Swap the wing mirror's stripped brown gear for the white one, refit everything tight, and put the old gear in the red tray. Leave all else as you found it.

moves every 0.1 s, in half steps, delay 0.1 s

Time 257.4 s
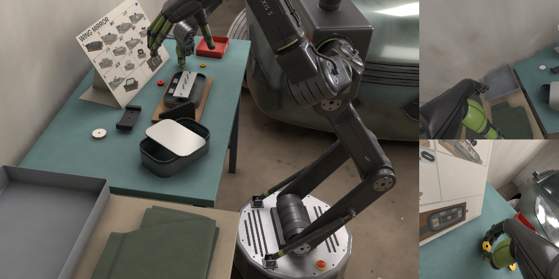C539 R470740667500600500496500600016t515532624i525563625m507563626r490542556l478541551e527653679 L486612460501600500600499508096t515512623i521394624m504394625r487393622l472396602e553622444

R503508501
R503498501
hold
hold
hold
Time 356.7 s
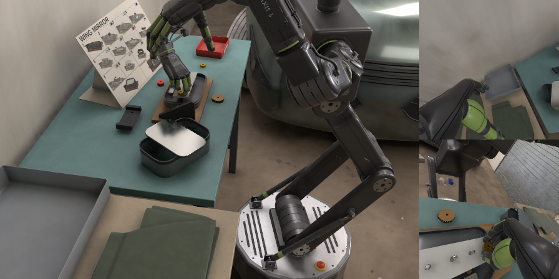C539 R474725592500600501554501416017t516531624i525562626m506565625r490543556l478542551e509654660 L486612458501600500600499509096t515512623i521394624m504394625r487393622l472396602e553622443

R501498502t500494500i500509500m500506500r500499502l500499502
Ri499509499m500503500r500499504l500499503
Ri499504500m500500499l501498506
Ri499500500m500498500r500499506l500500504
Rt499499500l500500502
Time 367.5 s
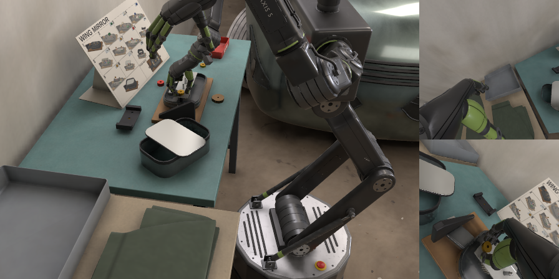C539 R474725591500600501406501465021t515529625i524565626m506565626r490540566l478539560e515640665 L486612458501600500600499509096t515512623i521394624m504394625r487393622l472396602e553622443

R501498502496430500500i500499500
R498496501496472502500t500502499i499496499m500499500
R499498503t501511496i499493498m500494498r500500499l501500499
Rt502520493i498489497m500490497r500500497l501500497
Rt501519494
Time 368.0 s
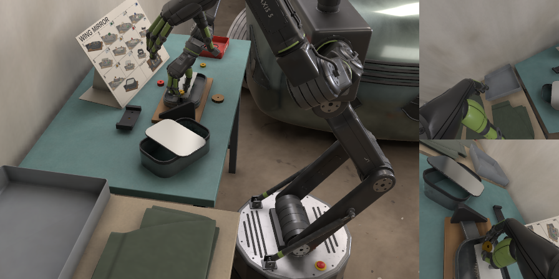C539 R474725591499600500422500437018t515532624i524563626m506566625r490540565l479539559e518637668 L486612457501600500600499509096t515512623i521394624m504394625r487393622l472396602e553622443

Rt501516495i499492498m500492498r500500497l501500497
R501498502500518500500t501520493i499491497m499491497r500500497l501500497
R501498502502558499500t502522492i498490496m499490496e485524487
R501498502500592500500t501520493i498491497m499491496r500500497l500500498
R500498500501608502500r500501497l500500498
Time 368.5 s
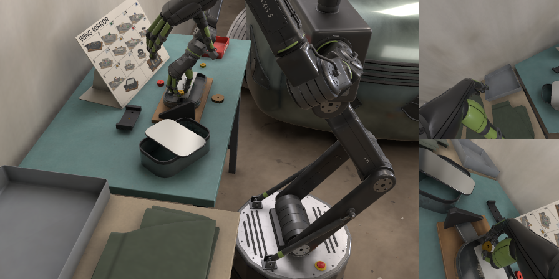C539 R474725591500600500408500461016t515532624i524562625m506565625r490540561l479539555e517640667 L486612457501600500600499509096t515512623i521394624m504394625r487393622l472396602e553622443

R500498500501612502500t502522492i498489497m500490496l500500498e444516422
R498498501501612502500r500501498l500501498
R498498501503612501500r500501498
R499496503502612499500t502523491
R499496503502612499500e472524421
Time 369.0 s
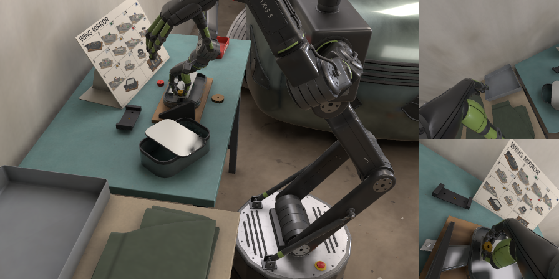C539 R474725590499600500420500559016t515532624i524562626m506565625r490541557l479540552e504647648 L486612457501600500600499509096t515512623i521394624m504394625r487393622l472396602e553622443

R499498503502612499500r499501499l500501499e478502420
R501496502501612502500e484484424
R501496502501612502500e490484437
R499496503500610500500e493498455
R502498504500610500500t502518494i499491497m499491497r500501499l500501500e495508469
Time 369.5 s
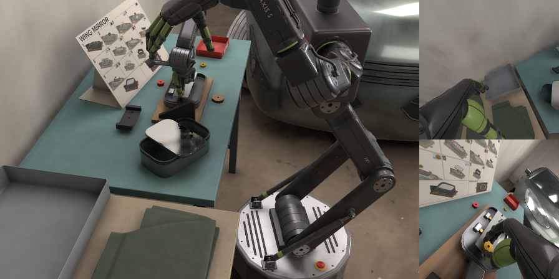C539 R473725591499600501511499599016t515533624i524562626m506566625r490542556l478541551e498647629 L486612457501600500600499509096t515512623i521394624m504394625r487393622l472396602e552622443

R502496504498610501500t502520493i499490496m500489495
R501496502498610501500t502521492i498489496m500488495
R502496504498610501500e502520519
R502496504500610500500
R501496502501610502500t503521492
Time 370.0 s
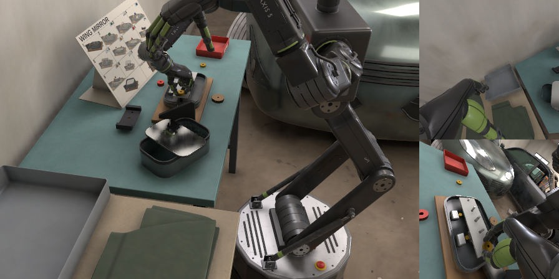C539 R473725591500600500591500541016t515533624i524562626m507566625r490543556l478542551e498651628 L486612458501600500600499509096t515512623i521394624m504394625r487393622l472396602e553622443

R503496501499612503500
R503498503499612503500
R503496503498610501500
R503496503498610501500t501514495i499492497m499492497
R503498501499612503500t500503499i500498499m500498499
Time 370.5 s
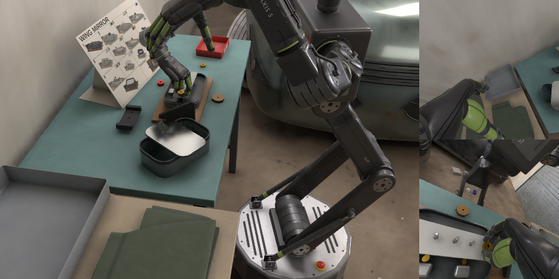C539 R473725592500600501581500442016t516533624i524563626m507566625r490543556l478542551e503654647 L486612458501600500600499509096t515512623i521394624m504394625r487393622l472396602e553622443

R503496501499598503500t500499500i500502500m500502500
R503496501498556501500t500497500i499504500m500504500
Rt500493500i499507500m500506500r500499501l500500501
R502500499500502500500t500492500m500505500r500498504l501498503
R503500501t499495500m500500501l501498506
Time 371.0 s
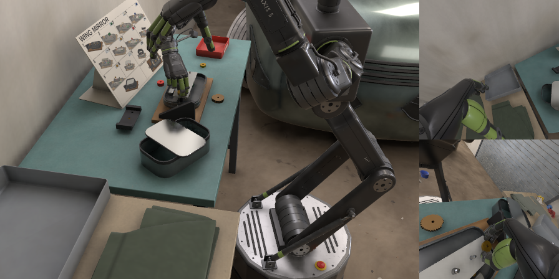C539 R473725592500600500538500407027t516528624i524569626m507571625r490542556l478542551e511652663 L486612457501600500600499509096t515512623i521394624m504394625r487393622l472396602e553622443

Ri500500499m500497500r500499507l500499503
Ri500499500r500499505l501498503
Rr500500504l501499503
Rr500500502l501499503
R502498504r500500502
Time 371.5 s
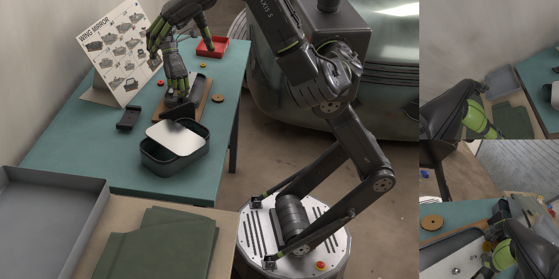C539 R474725592500600500538500407030t515524624i524570626m507569625r490541564l479539558e512652663 L486612457501600500600499509096t515512623i521394624m504394625r487393622l472396602e553622443

Rl500500502
hold
hold
R502500499500454500500
R499500498500408500500
R498498496500390500500
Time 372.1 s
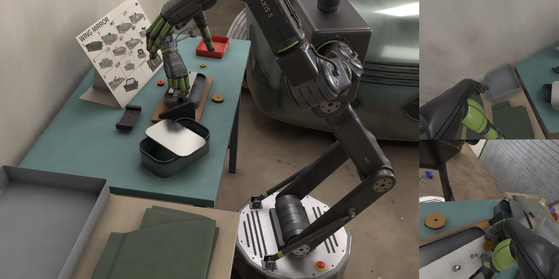C539 R474725593499600500549501413031t515524624i524570626m507570625r490540566l479539560e510653660 L486612458501600500600499509096t515512623i521394624m504394625r487393622l472396602e553622443

R498496496500386500500
R501494497502386499500
R504490498502388499500
R502488499502388499500e481484423
R502488499502386499500e489476435
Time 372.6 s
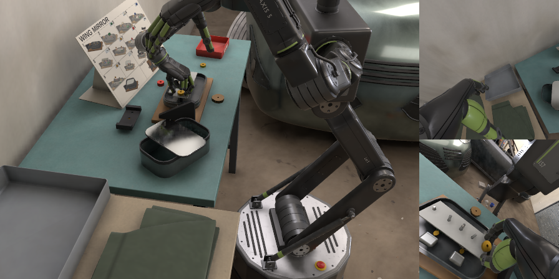C539 R473724591499600500600501508030t515524624i524570626m507569625r490540566l479539560e499653634 L486612457501600500600499509096t515512623i521394624m504394625r487393622l472396602e553622443

R503490501502386499500
R503496501502388499500
R501496502500390500500
R503498501499390498500
R503498501499388498500
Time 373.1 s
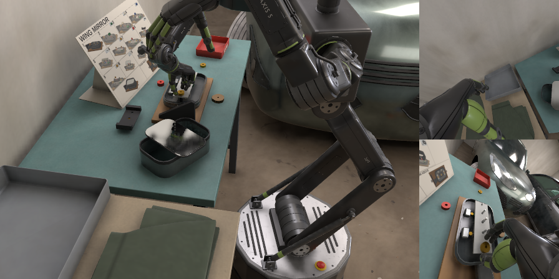C539 R473723591499600500552500585030t515524624i524570626m507569625r490540566l479539560e498648627 L486612457501600500600499509096t515512623i521394624m504394625r487393622l472396602e553622443

R505498502500388500500e506460515
R505498502500390500500
R503498503500392500500
R503502503500390500500
R503506503500390500500
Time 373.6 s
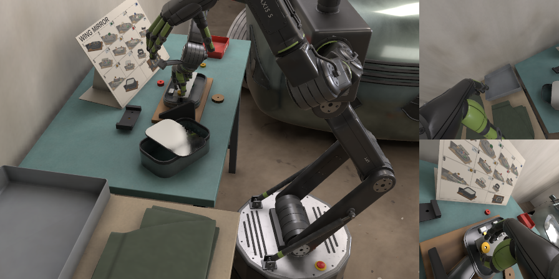C539 R474723591500600500452500588030t515524624i524570626m507569625r490540566l479539560e500639634 L486612457501600500600499509096t515512623i521394624m504394625r487393622l472396602e553622443

R503508503499390498500e528502588
R503508503497390499500t500504500i500494500m500495500e539518608
R503506503497390499500e549534612
R502502505498390501500t500504500i500494500m500495500
R502500505497390499500t500504500i500494500m499500500
